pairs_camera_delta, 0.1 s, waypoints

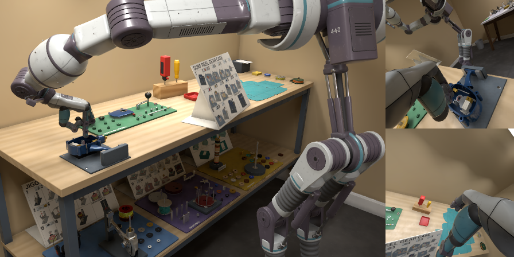R 165 -631 1653, -3 93 37, -43 -35 83, 119, tips 21 -14 152, 30 130 154, 6 130 155. L -390 17 1302, 19 88 44, -92 32 -23, 0, tips 29 -54 100, 26 -60 154, 8 -54 93. Base. Camera 584, 3 -93 -37

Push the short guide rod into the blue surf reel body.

R: position x=+0 y=+0 z=+0 rotation rx=-0.1 ry=-0.1 rz=-0.1 thumb thumb_x=+0 thumb_y=+0 thumb_z=+0 | L: position x=+0 y=-6 z=-3 rotation rx=+0.1 ry=+4.9 rz=+3.4 thumb thumb_x=+0 thumb_y=+0 thumb_z=-1 index index_x=+0 index_y=-1 index_z=+1 middle middle_x=+0 middle_y=+0 middle_z=+0 | base forward=+0 left=+0 turn_left=+0.0
